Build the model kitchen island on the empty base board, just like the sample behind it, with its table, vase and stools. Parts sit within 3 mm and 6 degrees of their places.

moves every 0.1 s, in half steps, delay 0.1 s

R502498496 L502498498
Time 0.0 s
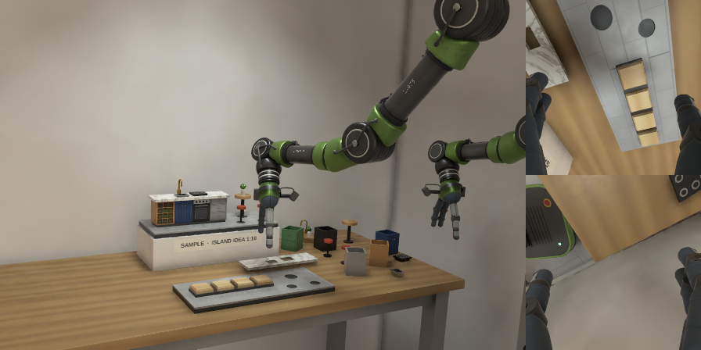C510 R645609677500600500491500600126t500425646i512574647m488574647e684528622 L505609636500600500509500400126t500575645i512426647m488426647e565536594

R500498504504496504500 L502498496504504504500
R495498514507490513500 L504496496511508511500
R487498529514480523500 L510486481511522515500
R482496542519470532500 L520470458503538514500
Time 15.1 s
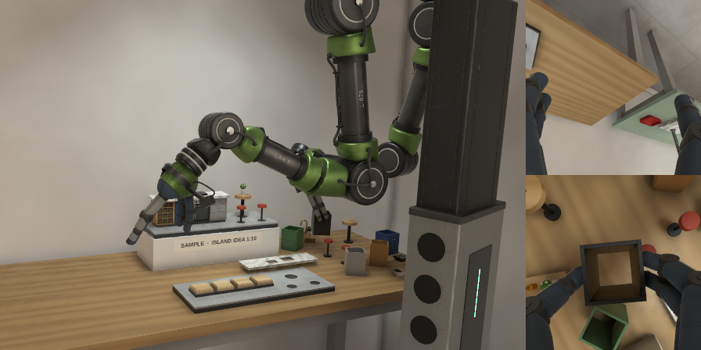C510 R551612721543590500500501400052t500465645i512534646m488534646e595553649 L450578525465591522446500416126t500575645i512426647m488426647e554554561

R436470393500580504500
R435480389501578510500
R435486385502572518500
R437494385505564535500
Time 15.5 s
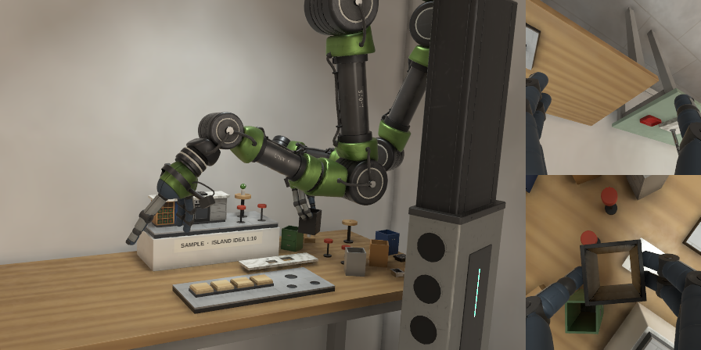C510 R540607703536592483456500410052t500465645i512534646m488534646e586550651 L450578525465591522446500416126t500575645i512426647m488426647e554554561

R441498386507556551500
R447502390506554561500
R450504394502556564500
R454506403494562558500
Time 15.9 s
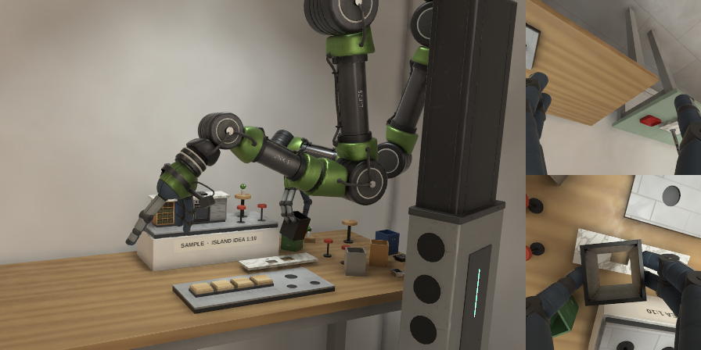C510 R528607684502598480430487430052t500465645i512534646m488534646e591553645 L450578525465591522446500416126t500575645i512426647m488426647e554554561

R455508411483568551500
R458508419474574540500
R459508426467576531500
R461508426462578520500
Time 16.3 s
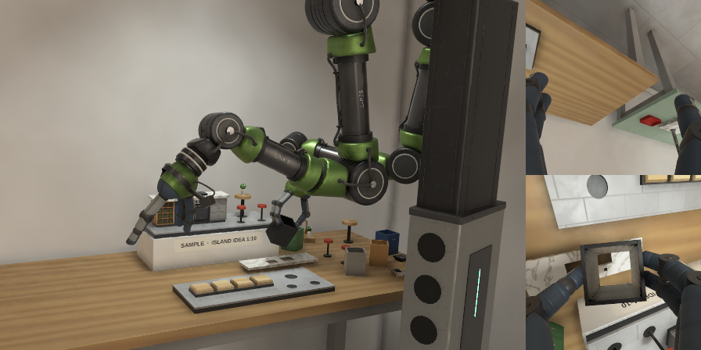C510 R520608669466592479416461464052t500465645i512534646m488534646e601555640 L450578525465591522446500416126t500575645i512426647m488426647e554554561

R461506426459578512500
R459506424456578502500
R458506423452576493500
R452506419451572483500
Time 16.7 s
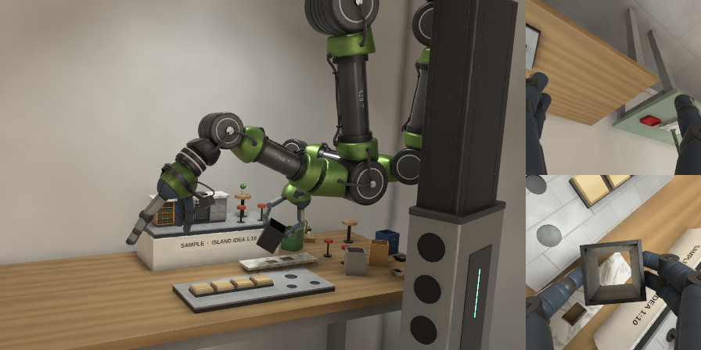C510 R512609657451584478413453514052t500465645i512534646m488534646e604555638 L450578525465591522446500416126t500575645i512426647m488426647e554554561

R449506412450568473500
R441506404454560461500
R436508397458554454500
R434510395466552456500
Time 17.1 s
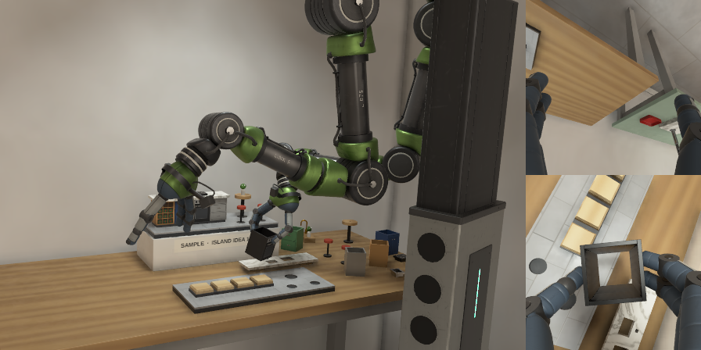C510 R503611642456586474421477557052t500465645i512534646m488534646e597554640 L450578525465591522446500416126t500575645i512426647m488426647e554554561

R440512397477552466500
R451516409486552480500
R463520424493548491500
R475524447496540500500
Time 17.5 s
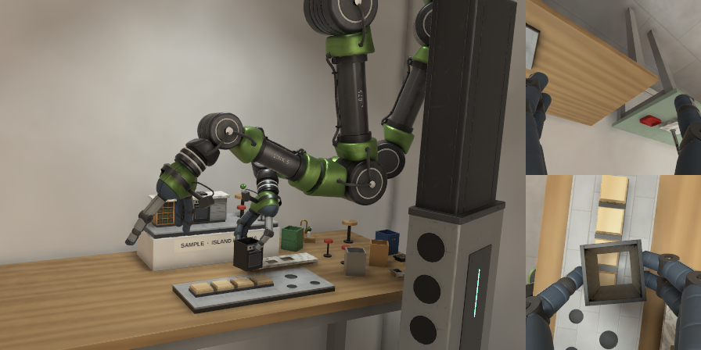C510 R493613625465590475439499579052t500465645i512534646m488534646e586552640 L450578525465591522446500416126t500575645i512426647m488426647e554554561

R487526469498530502500
R493520485498518502500
hold
hold
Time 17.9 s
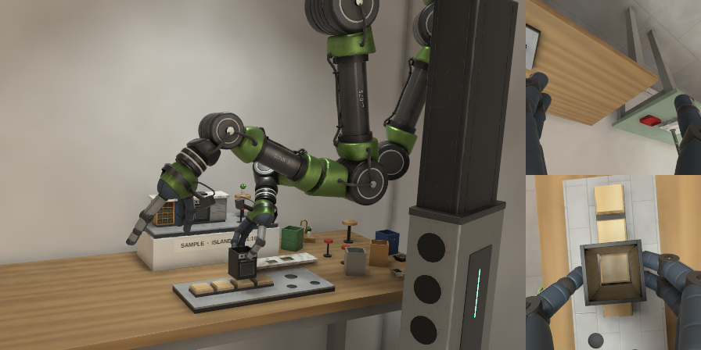C510 R490617620462590480453500588052t500465645i512534646m488534646e588552638 L450578525465591522446500416126t500575645i512426647m488426647e554554561

hold
hold
R504498500
hold
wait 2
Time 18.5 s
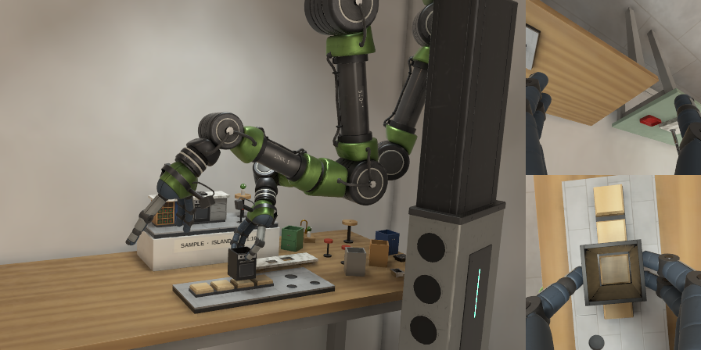C510 R490617620461590480454500589052t500465645i512534646m488534646e588552638 L450578525465591522446500416126t500575645i512426647m488426647e554554561

R504498502
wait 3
R504502498502502500500
R504508496
R504510496
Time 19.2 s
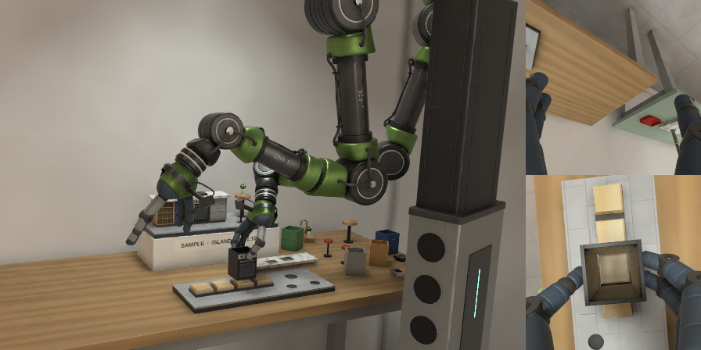C510 R490618620461590480454500589052t500465645i512534646m488534646e588553638 L450578525465591522446500416126t500575645i512426647m488426647e554554561

R504512496
R504512498
R502512500
R502512500
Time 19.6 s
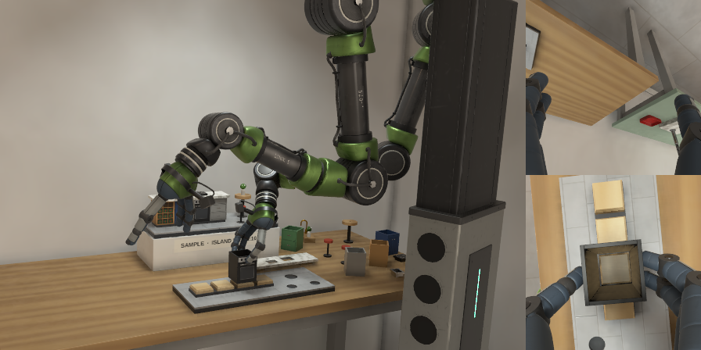C510 R490620619461590481454499589052t500465645i512534646m488534646e588553637 L450578525465591522446500416126t500575645i512426647m488426647e554554561

R502512500
R506518501t500521495i500486497m500480495
R508522499500500498500
R508522499
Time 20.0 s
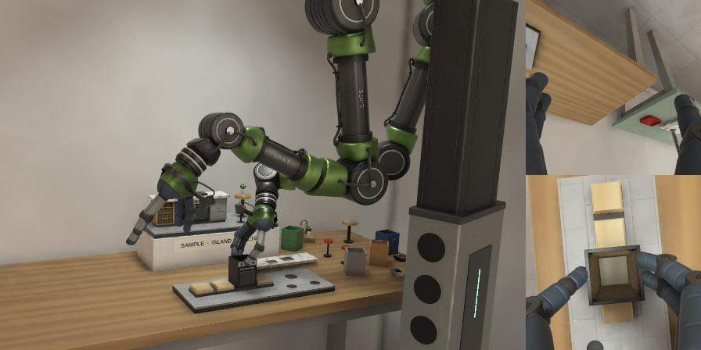C510 R490620620460589481454498589050t500466645i512531645m488535646e588552637 L450578525465591522446500416126t500575645i512426647m488426647e554554561

Ri500486499m500481497
hold
hold
R508512499
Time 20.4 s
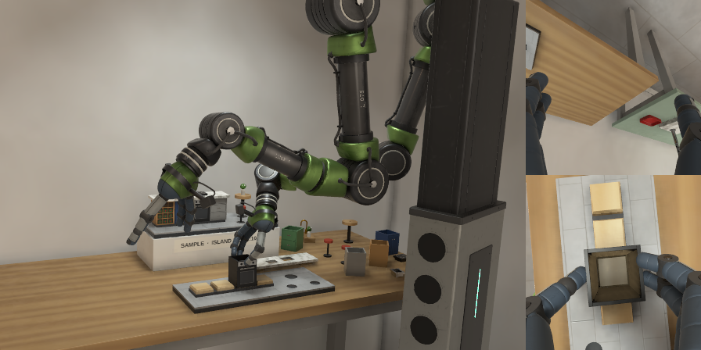C510 R489621620458589482455497589050t500466645i512531644m488535647e588553637 L450578525465591522446500416126t500575645i512426647m488426647e554554561

R508504499
R506496499
R504486500
R504480500
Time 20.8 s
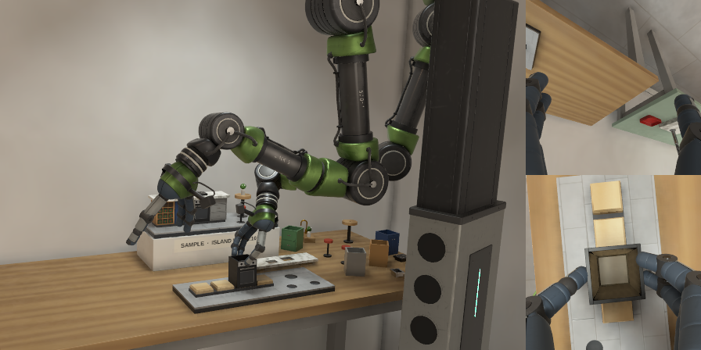C510 R490620620459590482455497589049t500467645i512531645m488536647e589553637 L450578525465591522446500416126t500575645i512426647m488426647e554554561

R502476500 L502498500
R504482498
hold
hold
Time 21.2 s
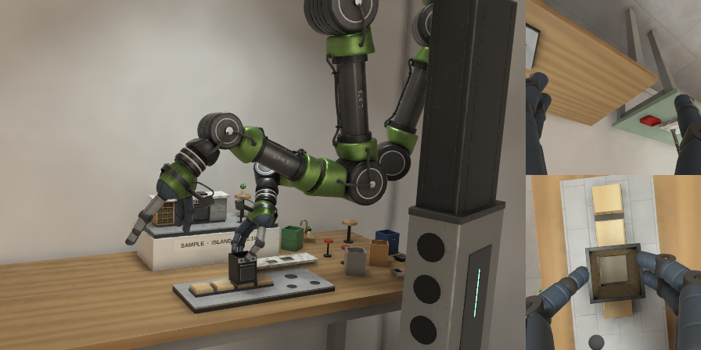C510 R490617620461590481454499589049t500467645i512531646m488536647e589553637 L450578525465591522446500416126t500575645i512426647m488426647e554554561

hold
Ri500485496m500479495
hold
R502498500502500502500
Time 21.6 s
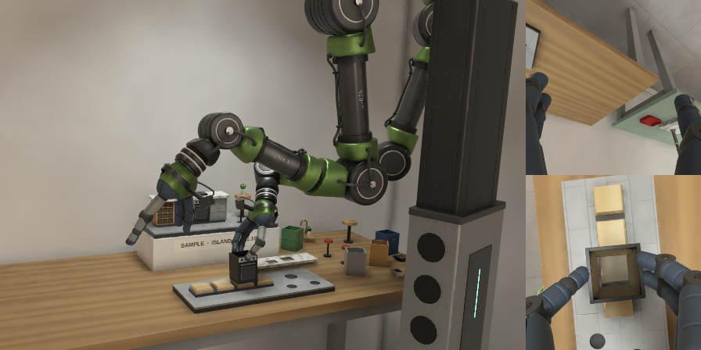C510 R490617620461590481454499589049t500467645i512531646m488536647e589553637 L450578525465591522446500416126t500575645i512426647m488426647e554554560

R502498496505502507500
R504498496507502509500
R504498496507502509500
R502500498505500507500
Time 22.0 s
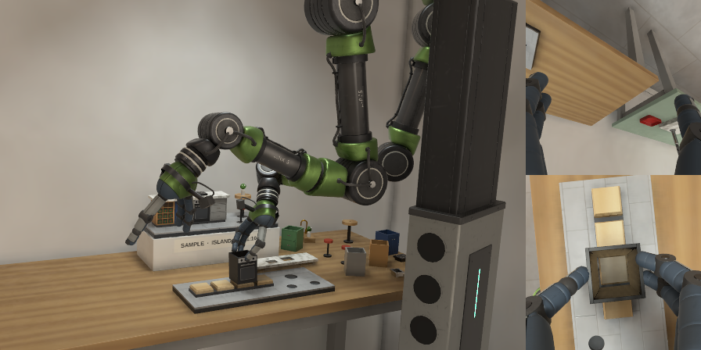C510 R490617619458589484455495589049t500467645i512531646m488536647e590553637 L450578525465591522446500416126t500575645i512426647m488426647e554554561

R502506498
R502510498
R502512500
R502512500
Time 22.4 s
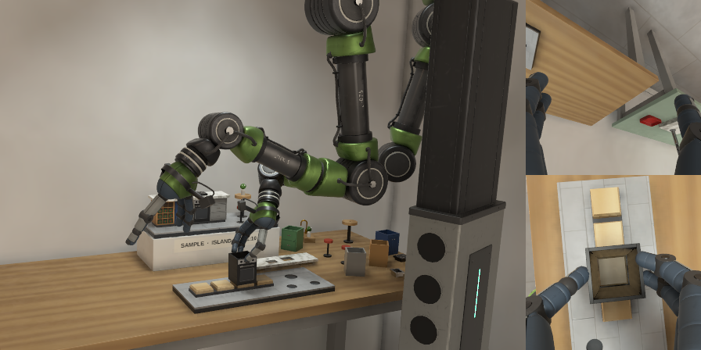C510 R490618619456589485455493589049t500467645i512531646m488536647e592553636 L450578525465591522446500416126t500575645i512426647m488426647e554554561

R504512500
R504510500
hold
hold
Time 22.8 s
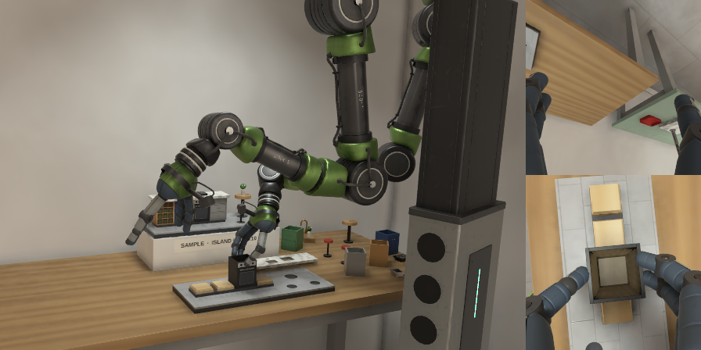C510 R490620619456589485455493589049t500467645i512531646m488536647e591553636 L450578525465591522446500416126t500575645i512426647m488426647e554554561

hold
Rt500510498i500492498m500490498
Rt500501500i500499500m500499500
Rt500498500i500502500m500501500
Rt500497500i500503500m500503500
Rt500497500i500505500m500504500
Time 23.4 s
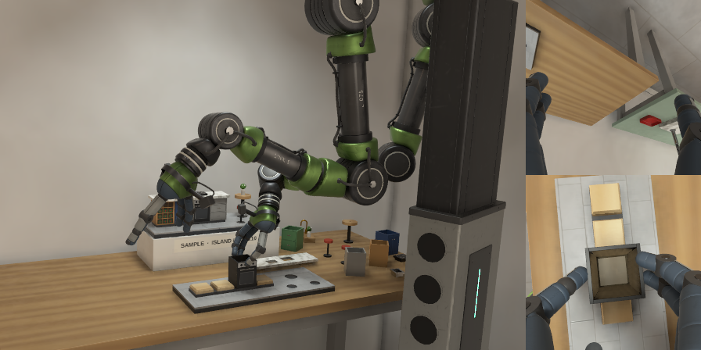C510 R490620619456589485455493589052t500465645i512531646m488538647e591553636 L450578525465591522446500416126t500575645i512426647m488426647e554554561

R502498498t500492500i500511500m500508499
R502482498t500484500i500522500m500514499
R502464500t500486501i500524500m500511500
R505452509500506500500i500512500m500506500
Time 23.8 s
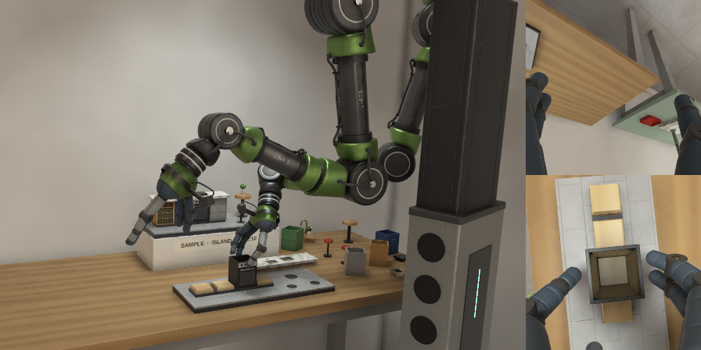C510 R490619619456589485455493589076t500454645i512546646m488548647e591553636 L450578525465591522446500416126t500575645i512426647m488426647e554554561

R510450521500514498500i500502500
R521462548500528496500i500497500
R533476574501540494500t500499500
R544490599501552492500i500498500
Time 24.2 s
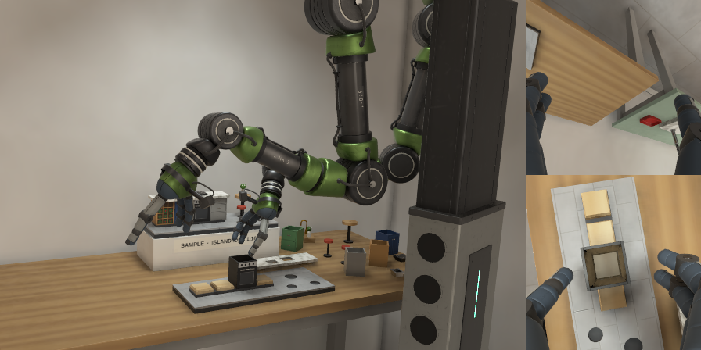C510 R492612624456589490464493593087t500448646i512553646m488551647e595554637 L450578525465591522446500416126t500575645i512426647m488426647e554554561

R551496612501560490500
R558500618501566490500
R562502619501568490500
R567504617499570490500
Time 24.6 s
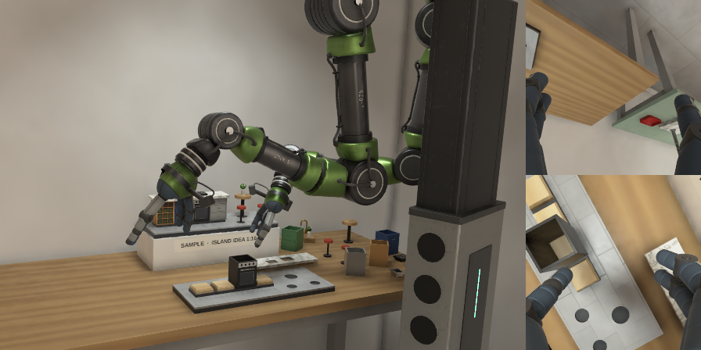C510 R500611643461592505498494600087t500448646i512552646m488551647e604555637 L450578525465591522446500416126t500575645i512426647m488426647e554554561

R571504614497570490500
R575504612497570490500
R577502610497570490500
R580502607495570491500
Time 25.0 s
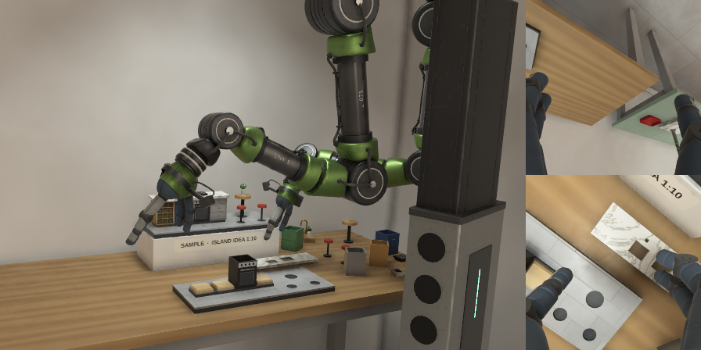C510 R512612663471594517538495592087t500448646i512552646m488551647e613556635 L450578525465591522446500416126t500575645i512426647m488426647e554554560

R584502603495570491500
R588504599493572493500
R593504598493572493500
R597504594491572493500
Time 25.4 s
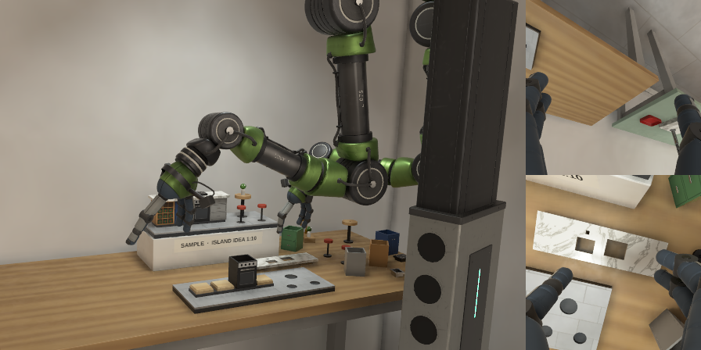C510 R527613681484596522572496569087t500448646i512552646m488551647e618555631 L450578525465591522446500416126t500575645i512426647m488426647e554554560

R599502590491572493500
R604504587490572495500
R606502583492572497500
R611504580492572499500
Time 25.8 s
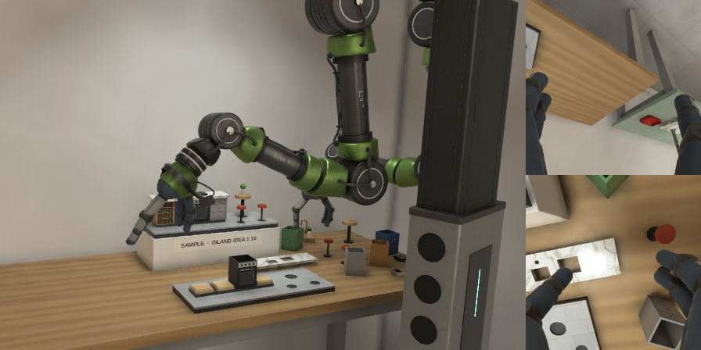C510 R544613697496598520594497533087t500448646i512552646m488551647e619555627 L450578525465591522446500416126t500575645i512426647m488426647e554554561

R613504576490570499500
R615504572490570501500
R618504568490570501500
R622504563492570501500
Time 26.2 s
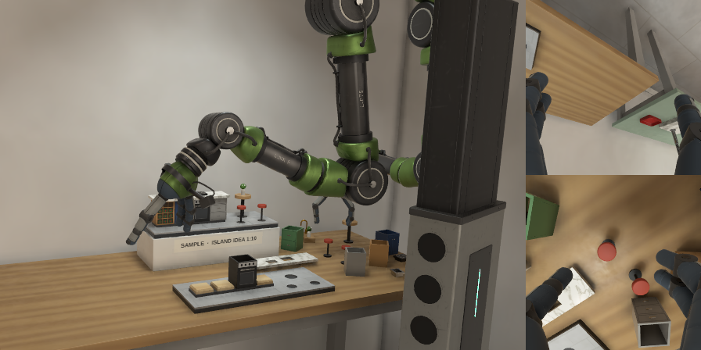C510 R563614710502599513600499492087t500448646i512552646m488551647e618555624 L450578525465591522446500416126t500575645i512426647m488426647e554554561

R625504559492570501500
R629504555492568503500
R629502551491568505500
R626502545493564505500
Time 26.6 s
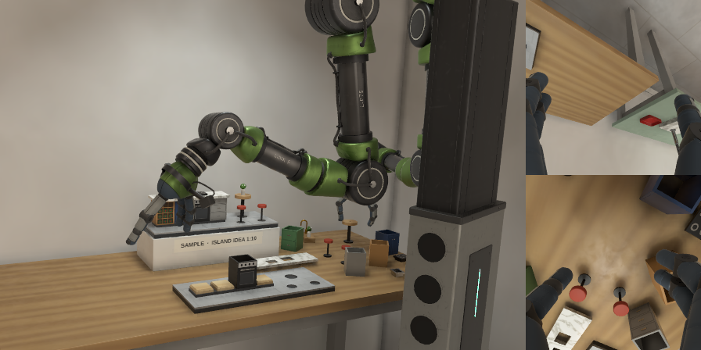C510 R584615719504600506588499453087t500448646i512552646m488551647e615555623 L450578525465591522446500416126t500575645i512426647m488426647e554554561

R619502540495560506500
R605504531496552504500
R590502525496542504500
R569502517498532502500
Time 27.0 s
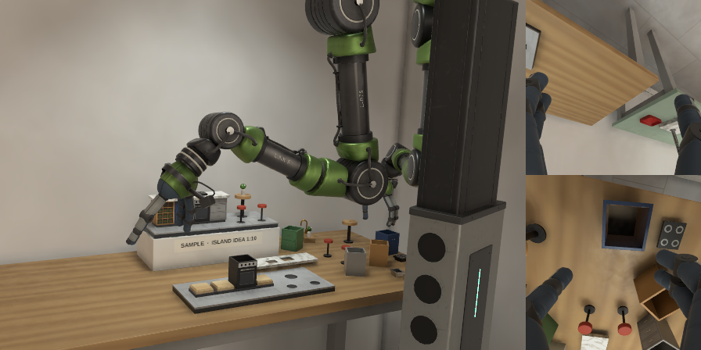C510 R604615726501600501567500425087t500448646i512552646m488551647e612555626 L450578525465591522446500416126t500575645i512426647m488426647e554554561

R549500511500522502500
R528500505500514500500
hold
R504500500
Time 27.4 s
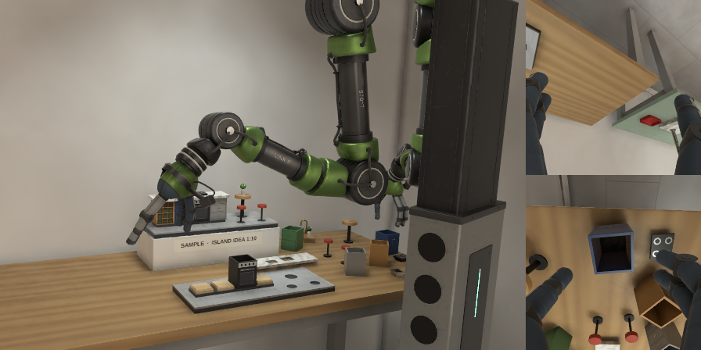C510 R612615728500600500556500417087t500448646i512552646m488551647e611555628 L450578525465591522446500416126t500575645i512426647m488426647e554554561

hold
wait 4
R498500498
hold
hold
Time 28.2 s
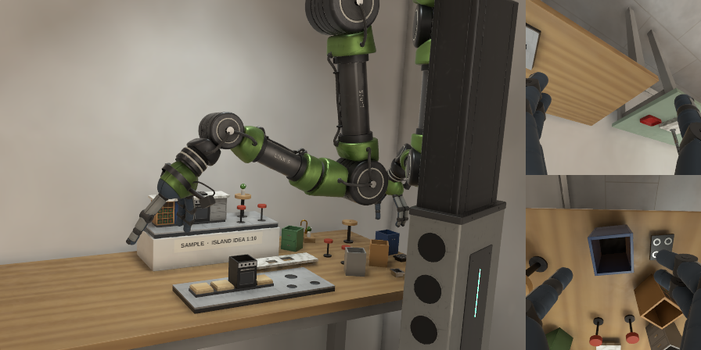C510 R612615728500600500556500417087t500448646i512552646m488551647e611555628 L450578525465591522446500416126t500575645i512426647m488426647e554554561

hold
R502512500t500503500i500496500m500497500
R502528500t500505500i500495500
R502544502t500503500i500497500
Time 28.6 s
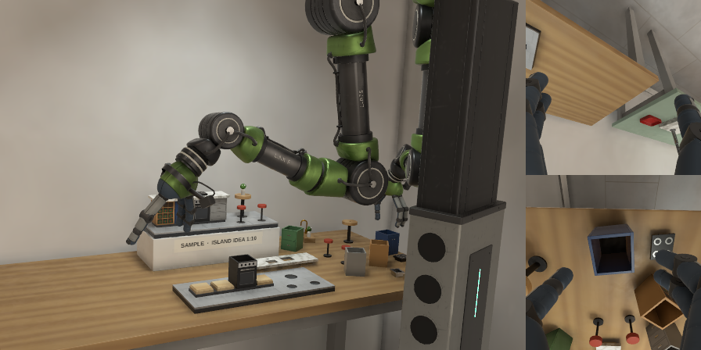C510 R612617728500600500556500417084t500449646i512550646m488550647e611555628 L450578525465591522446500416126t500575645i512426647m488426647e554554561

R502550502t500507500i500494500m500495500
R500546500t500499500i500500501m500499500
R500540498t500499500i500501500
R500532498502500502500
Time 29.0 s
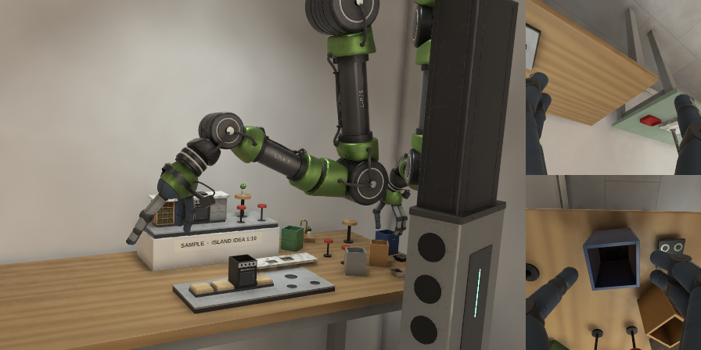C510 R612625728500600500556500417077t500453646i512546647m488547647e611555629 L450578525465591522446500416126t500575645i512426647m488426647e554554561

R502526498
R502516498
hold
hold
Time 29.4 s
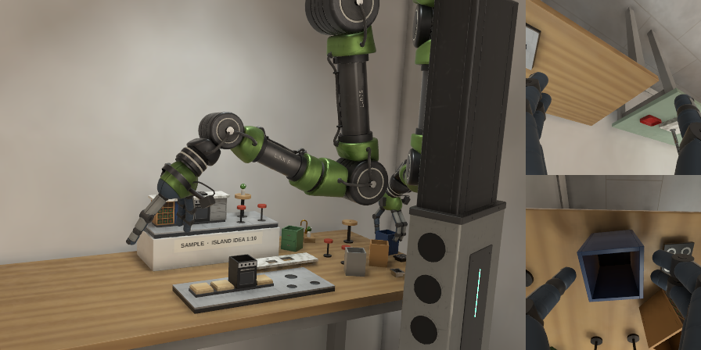C510 R612629728500600500556501417079t500451646i512548646m488547647e611556630 L450578525465591522446500416126t500575645i512426647m488426647e554554561

hold
Rt500504500i500495500m500496500
Rt500512500i500488500m500489500
Ri500488500m500489500
Rt500512500i500488500m500488500
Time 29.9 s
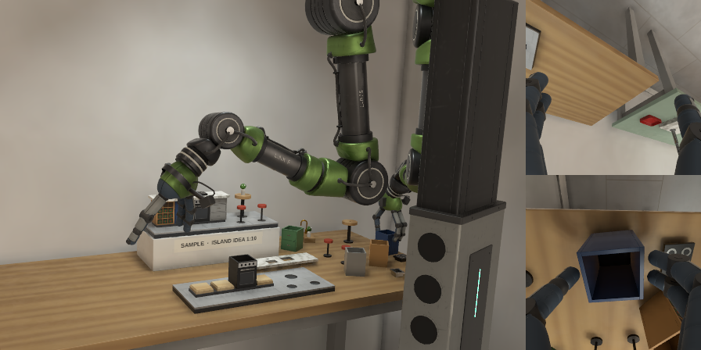C510 R612629728500600501556501417066t500458646i512541646m488541647e611556630 L450578525465591522446500416126t500575645i512426647m488426647e554554561

Rt500502500i500498500m500498500
Rt500509499i500493500m500493499
Rt500517496i500488498m500488498
Rt500523494i500483497m500483497
Rt500521494m500483496
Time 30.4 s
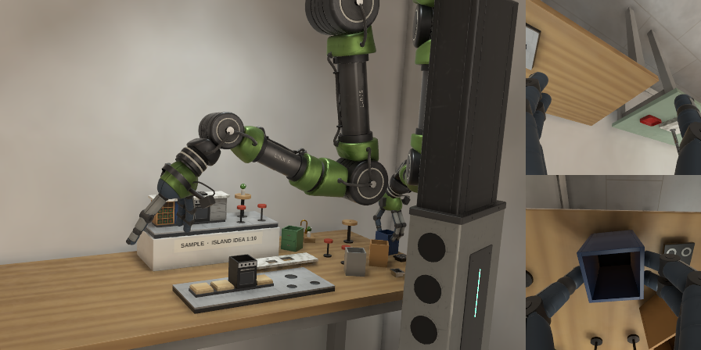C510 R612629728500600501556501417053t500465645i512535647m488535647e611556630 L450578525465591522446500416126t500575645i512426647m488426647e554554561

Rt500522494i500480496m500481496
R500496500500498500500
R500482498500488500500
R498464498500476500500
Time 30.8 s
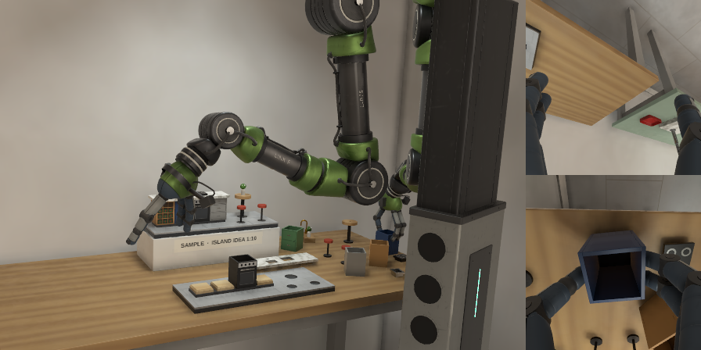C510 R612629728500600500557501418052t500466645i512535647m488535647e611556630 L450578525465591522446500416126t500575645i512426647m488426647e554554561

R493446491500458500500
R485434486500444500500
R472428475500430500500
R461428466500420500500
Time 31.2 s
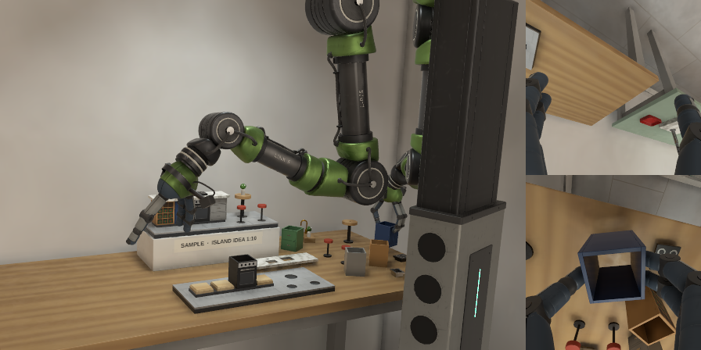C510 R610620727500600501575501434052t500466645i512535647m488535647e611556630 L450578525465591522446500416126t500575645i512426647m488426647e554554561

R450434455498414500500
R443440448498410500500
R435448443498410502500
R432456439498410502500
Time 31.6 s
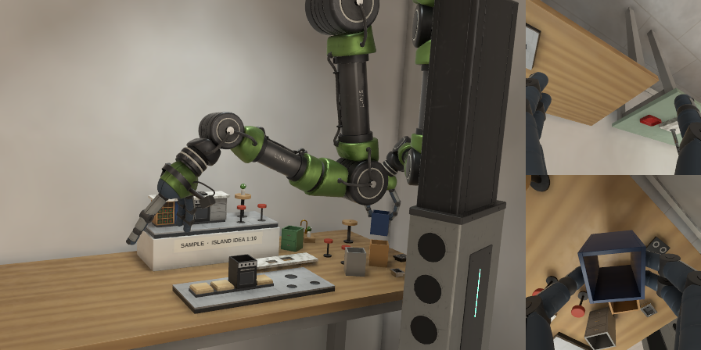C510 R601609719500600501598500479052t500466645i512535647m488535647e612556630 L450578525465591522446500416126t500575645i512426647m488426647e554554561

R428464436500410502500
R426468432504410500500
R421472428510410503500
R417474423516410504500
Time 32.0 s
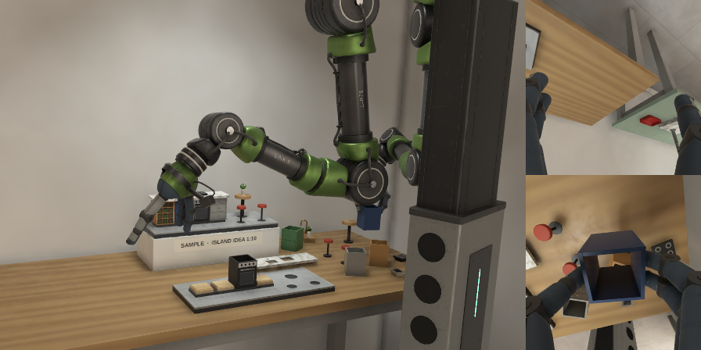C510 R589603709500600502595499531052t500466645i512535647m488535647e612555628 L450578525465591522446500416126t500575645i512426647m488426647e554554561

R416478421521412506500
R416482419527414509500
R414486419529416509500
R416486419529416511500
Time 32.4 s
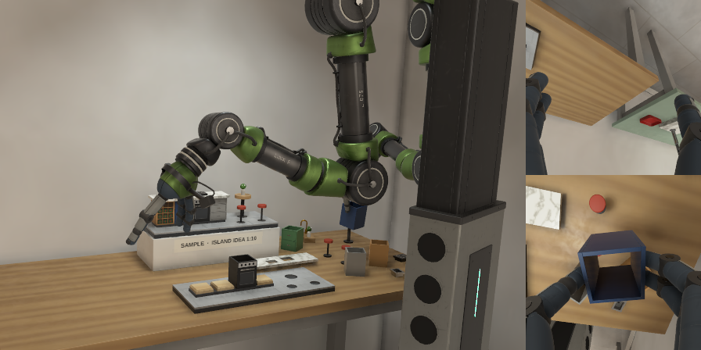C510 R574599696493599514567494574052t500466645i512535647m488535647e616555621 L450578525465591522446500416126t500575645i512426647m488426647e554554561

R417488423529416509500
R421490426529414509500
R425492428529414509500
R427492430529416509500
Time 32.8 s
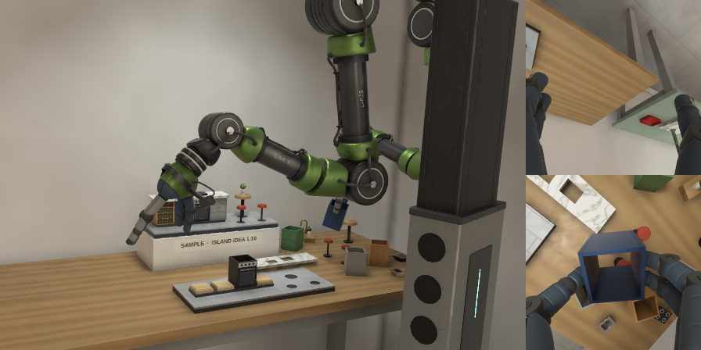C510 R560597683478594525524481595052t500466645i512535647m488535647e624553617 L450578525465591522446500416126t500575645i512426647m488426647e554554561

R430492435531416507500
R432492437533418507500
R436492439533418507500
R438492441536418506500
